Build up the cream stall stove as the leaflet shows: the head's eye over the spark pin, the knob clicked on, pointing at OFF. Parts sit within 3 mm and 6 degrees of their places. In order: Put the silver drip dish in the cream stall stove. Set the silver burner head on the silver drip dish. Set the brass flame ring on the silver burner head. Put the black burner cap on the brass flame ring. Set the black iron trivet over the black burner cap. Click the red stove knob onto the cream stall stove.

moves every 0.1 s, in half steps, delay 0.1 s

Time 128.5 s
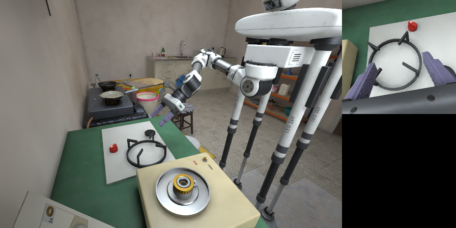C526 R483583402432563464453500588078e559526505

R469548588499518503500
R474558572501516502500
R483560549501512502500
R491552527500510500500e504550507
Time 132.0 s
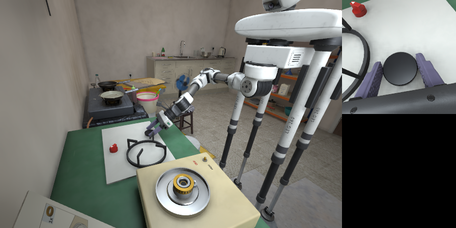C526 R473613420425562475468500595057e562554510

R502476499e498474501
R501456497498498501500e501458502
R501438493500496500500
R508420480500494500500
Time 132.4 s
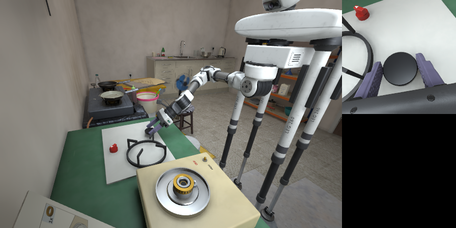C526 R473604420426562474467500594057e562545510

R515410463500492500500e494426492
R523414443500490500500e482430482
R529426425500490500500e465444471
R531442412501490502500e452458464
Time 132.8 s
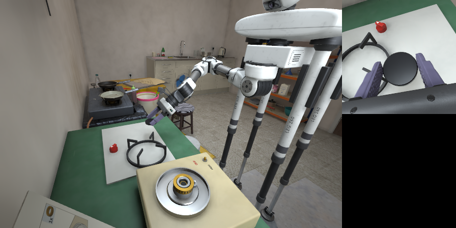C526 R478587408428562469461500592057e558531506

R535456406501490502500e442472458
R538468402500490500500e436482450
R538478398500490500500e429490444
R539486397500488500500e427496432
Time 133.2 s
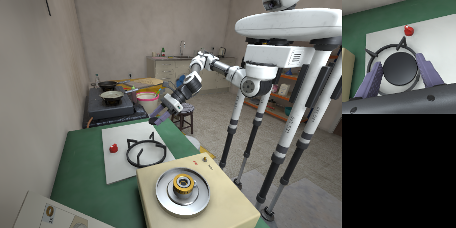C526 R485579387430562465455500589057e544526495

R540492394500488500500e426496425
R541496396498488501500e430496417
R539498397498490501500
R539500397500490500500
